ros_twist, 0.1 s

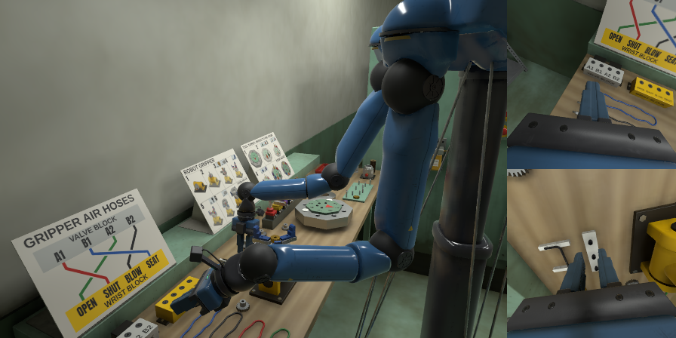R 548 -117 880, 4 17 -98, -97 23 0, 24. L 539 405 1039, 82 5 -57, 5 -100 0, 0. Base. Camera 202 970 1542, 26 -92 -29, -97 -26 -3

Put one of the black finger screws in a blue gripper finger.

right_twist: {linear: {x: 0.010, y: 0.037, z: -0.133}, angular: {x: 0.00, y: 0.00, z: 0.00}}
right_gripper: {position: 0.024}
left_twist: {linear: {x: 0.000, y: 0.000, z: 0.000}, angular: {x: 0.00, y: 0.00, z: 0.00}}
left_gripper: {position: 0.000}
cmd_vel: {linear: {x: 0.000, y: 0.000}, angular: {z: 0.00}}
